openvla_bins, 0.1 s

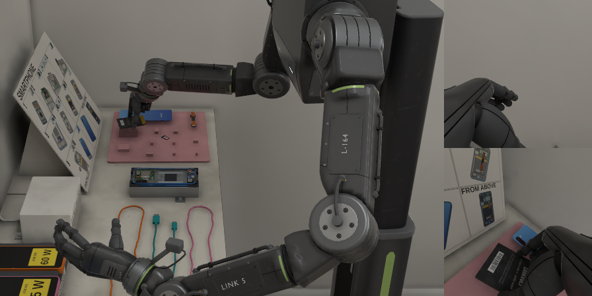R -246 -76 2028, -25 88 41, -25 -47 85, 34, tips 13 11 105, 13 78 107, 5 37 56, -8 34 50, -17 34 45. L -226 130 1255, -42 -59 69, 85 0 52, 81, tips 13 10 103, 18 -89 104, 3 -89 105, -11 -90 102, -24 -88 86. Base. Camera 971, 3 -88 -48

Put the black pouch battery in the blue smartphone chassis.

130 130 124 130 116 120 61 128 128 128 128 128 128 128 129 127 128 129 126 128 128 128 128 128 128 128 128 128 255 128 128 128 128 128 128 128 128 128 128 128 128 128 128 128 128 128 128
